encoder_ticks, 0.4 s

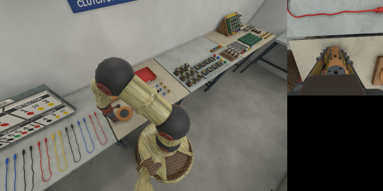R joints -28 9 41 106 0 24 -62, 422 206 26, -1 -1 -100, 100 -1 -1, 37. Torso joints 253. Camera 34 156 880, 44 -30 -85, -55 -83 0
1733,2153,2515,3250,2047,2326,1345,37,253

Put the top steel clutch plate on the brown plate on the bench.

1735,2125,2502,3264,2053,2348,1351,37,253
